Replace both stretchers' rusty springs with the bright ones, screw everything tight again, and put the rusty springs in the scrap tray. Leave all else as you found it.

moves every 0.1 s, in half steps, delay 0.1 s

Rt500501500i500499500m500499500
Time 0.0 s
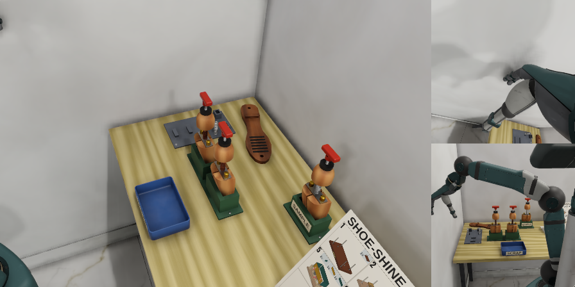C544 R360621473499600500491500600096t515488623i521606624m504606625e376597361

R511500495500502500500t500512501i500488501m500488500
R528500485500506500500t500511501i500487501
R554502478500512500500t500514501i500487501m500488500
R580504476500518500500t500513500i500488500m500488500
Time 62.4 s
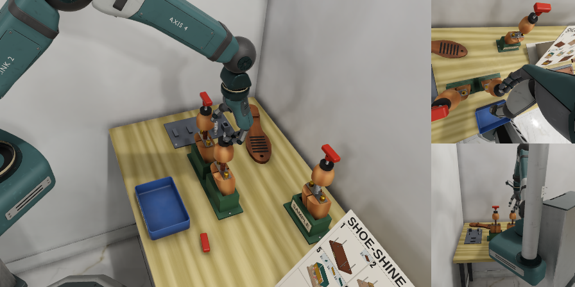C544 R516659434452580536564560452044t516517624i521576626m504577625e449555400

R501502497500614500500
R501500497500616500500
R499502498500616500500
R499502498500614500500
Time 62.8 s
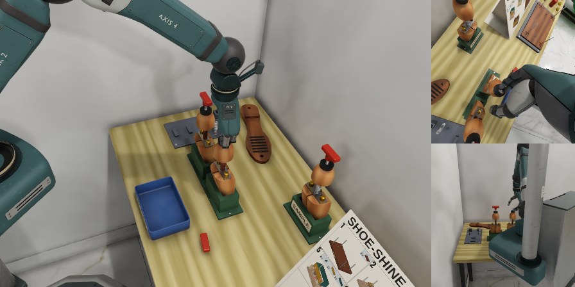C544 R518659434496580560505560420044t516517624i521576626m504577625e446552400

R499502498500608500500
R499500498500600500500
R500500500500578500500
R502500499500554500500
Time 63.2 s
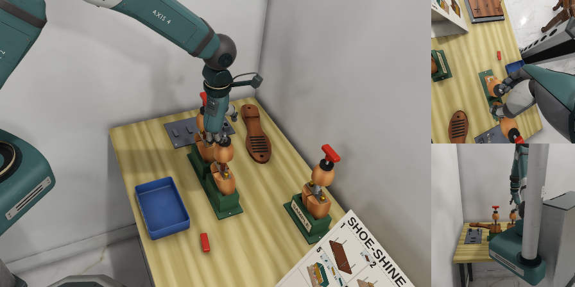C544 R520660434541580545447561441044t516517624i521576626m504577625e444550401

R502502499500528500500
hold
hold
hold
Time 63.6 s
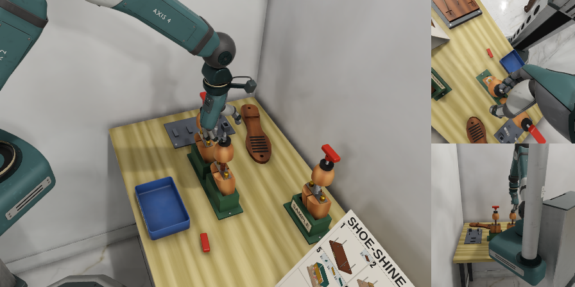C544 R520660433551580533434561456044t516517624i521576626m504577625e444551402

R499508498
R497518499
R498522501498498501500
R500522500498492501500
R501520502500470500500i500505500
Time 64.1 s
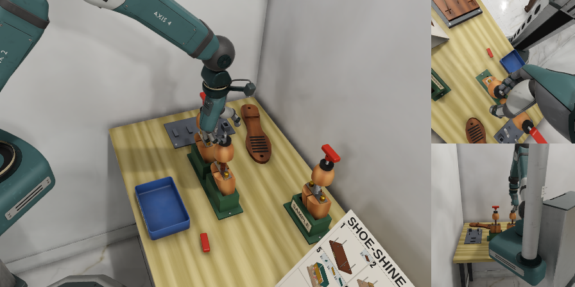C544 R520662433550580534434560456040t516517624i521572625m504573624e445552402

R504516502500446500500i500508501m500507502
R505514504500420500500i500510502m500510503
R505514504500398500500i500511502m500511503
R502514503500388500500i500513502m500513503
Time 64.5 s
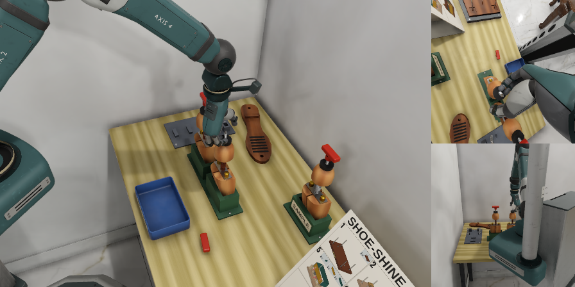C544 R519663433535580549454560435037t516517624i521569624m504569623e445552402

R501514506500384500500i500514502m500514503
R500516507500382500500i500515502m500515504
R499516506500382500500i501515501m500515503
R497518507500384500500i501516501m500515503
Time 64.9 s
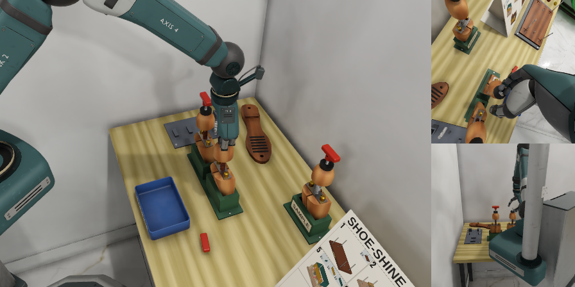C544 R518662434487580559518560422039t516517624i521571625m504572624e448553400

R497518507500384500500i501516501m500515503
R494520506498382501500m500516503
R493520504498382501500i500516501
R492520503499384503500m500516503
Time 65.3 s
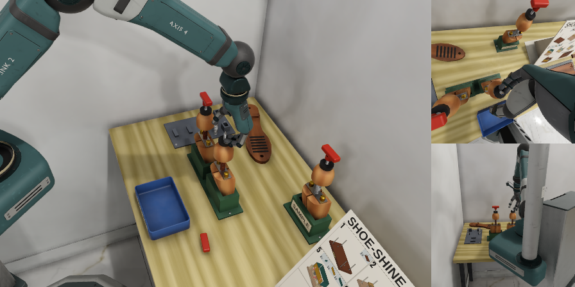C544 R517662434448580529571560463041t516517624i521574625m504574624e451556401

R492520503498384504500i500517501
R493522500498384504500m500516503
R492522498498382504500
R493522497498382504500i500517501m500516503
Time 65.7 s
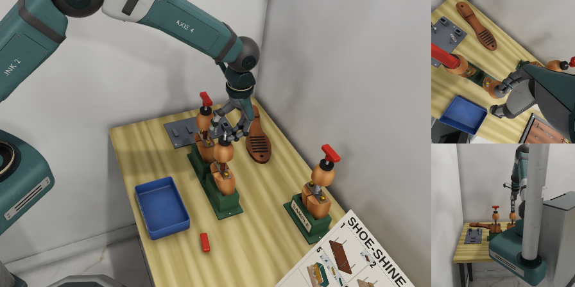C544 R516662432445581479576559529043t516517624i521575625m504575625e453559403

R493522497496384505500
R494522494496384505500m499516502
R496524493496382505500i501517500
R497524492496382505500
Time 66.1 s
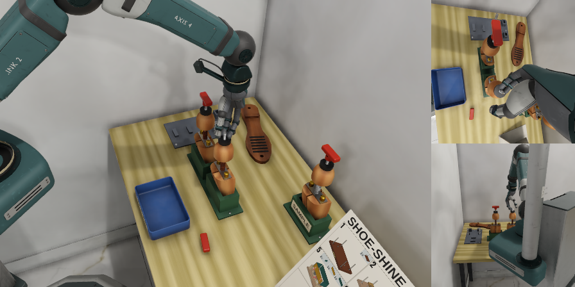C544 R516661431481581444529559576044t516517624i521575626m504576626e451559406

R499524491496384505500
R502524492498384504500
R503524493498382504500
R503524493498382504500
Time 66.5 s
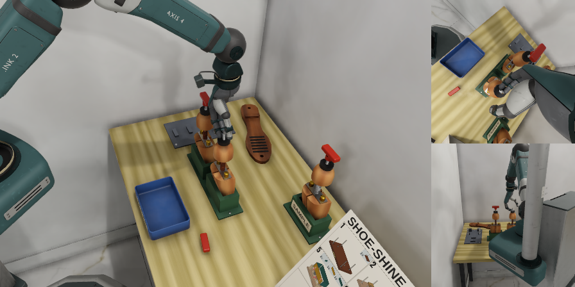C544 R518661430531580448462560570044t516517624i521576625m504576626e448556407

R506524494498384504500
R506524494498388501500i501517500
R505524497500396500500
R506520499498416501500
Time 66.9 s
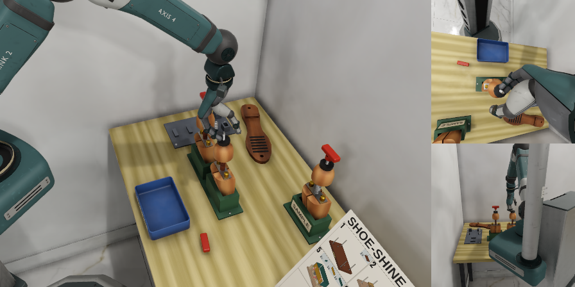C544 R520661431559580487422560517044t516517624i521576625m504576625e446553405

R507516500498440501500
R510504501500470500500
R508494502500498500500m500513501
R503492501500530500500i501511500m500509500
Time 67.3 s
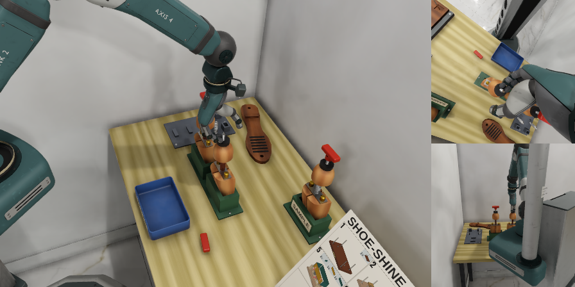C544 R520660432558580514422560481049t516517624i521581626m504581626e445552404

R494492499501560497500i501506500m500504500
R492494498501586497500i500501500m500499500
R493498500500604500500i500494500m500491499
R497502502500612500500i499488500m500489499
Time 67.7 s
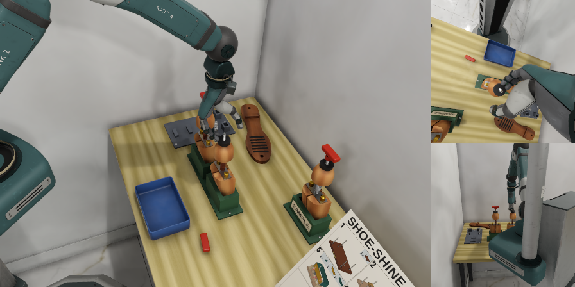C544 R520658431559580490421560513058t516517624i522590626m504589627e444552404

R499502503500614500500i499488500m500490499
R498500501500616500500
R498502501500616500500
R501502502500616500500
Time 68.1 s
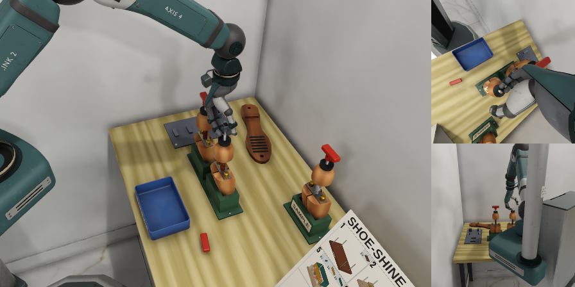C544 R518658430532580449457560567045t516517624i521577626m504577626e448555406

R501502502500614500500
R499500503500614500500
R498502501500616500500
R501502502499616498500
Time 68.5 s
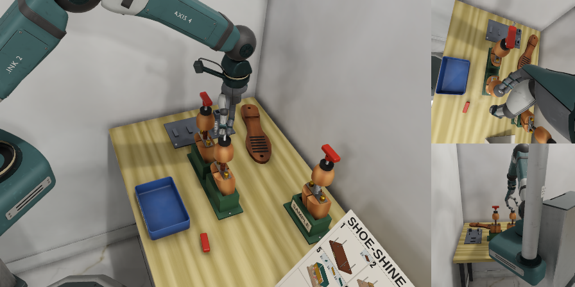C544 R516659430482580442522561576044t516517624i521576626m504576626e451558406

R501502502501616497500
R503500501499616498500
R503500501500616500500
R503502501500614500500
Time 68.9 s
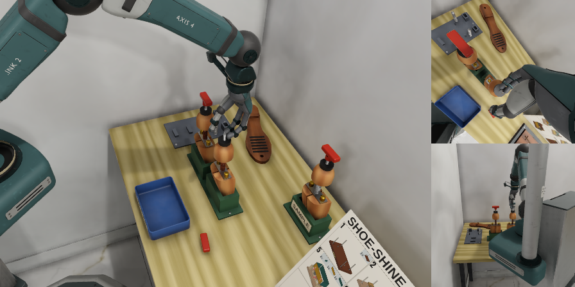C544 R515659432445580476573560532044t516517624i521576626m504576626e452558403

R503502501500614500500
R502500499500614500500
R500500500500616500500
R500502500500616500500
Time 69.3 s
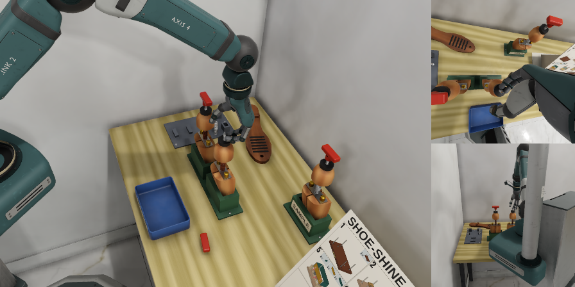C544 R516659434445580525572560466044t516517624i521576626m504576626e450555401

R502502499500616500500
R502502499500616500500
R502500499500614500500
R501502497500614500500
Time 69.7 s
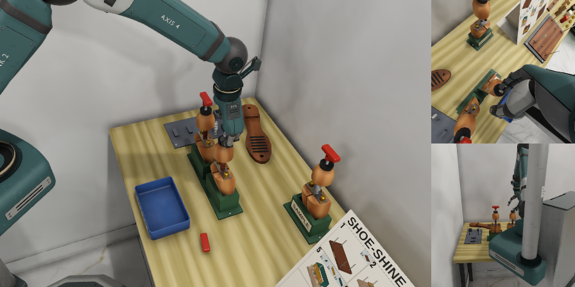C544 R518659435484580558521560423044t516517624i521576626m504576626e446552400

R501500497500614500500
R499500498500608500500
R499502498500600500500
R499502498500578500500
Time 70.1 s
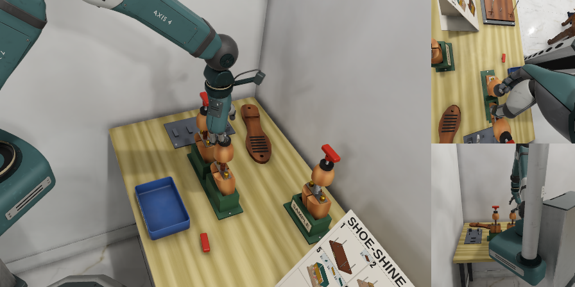C544 R520659434532580551458560432044t516517624i521576626m504576626e444550401

R499502498500552500500
R500500500500528500500
R500500500
hold
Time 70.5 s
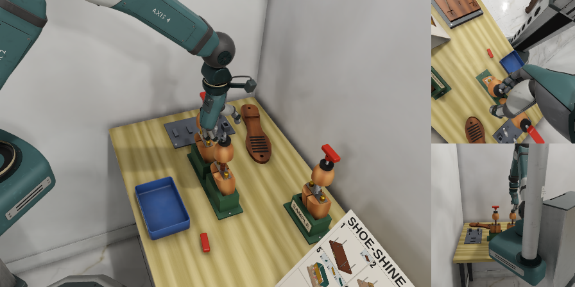C544 R520660433550580534434561456044t516517624i521576626m504576626e443551402

hold
R500510500
R500518500
R500522500498498501500
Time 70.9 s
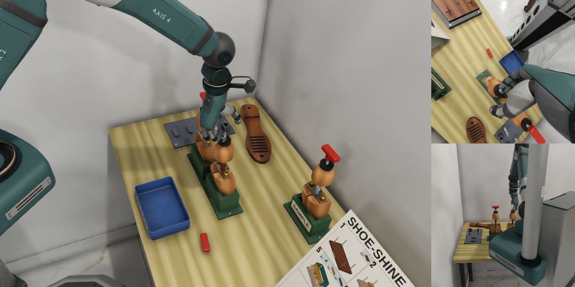C544 R520660433551580533434561456044t516517624i521576626m504576626e444551402

R500522500498492501500i500502500
R503520501500470500500i500505500m500505501
R504516502500446500500i500508501m500508502
R504514502500418500500i500510502m500510503
